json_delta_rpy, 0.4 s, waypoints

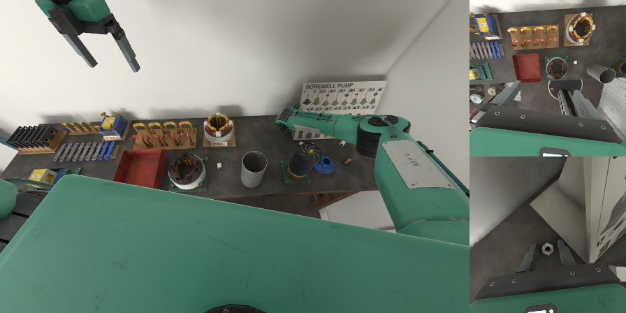R 786 -174 22, 48 -18 -86, -35 -94 1, 42. L 460 386 525, 0 0 -100, 0 -100 0, 110. Base. Camera 122 14 747, 49 9 -87, 18 -98 0

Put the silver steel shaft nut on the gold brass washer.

{"right": {"position": {"x": -0.4, "y": 0.4, "z": -3.1}, "rotation": {"roll": 0.0, "pitch": -0.1, "yaw": 0.0}}, "left": {"position": {"x": -0.2, "y": -0.1, "z": 0.1}, "rotation": {"roll": 0.1, "pitch": -0.1, "yaw": 0.0}}, "base": {"forward": 0.0, "left": -0.2, "turn_left": 0.0}}
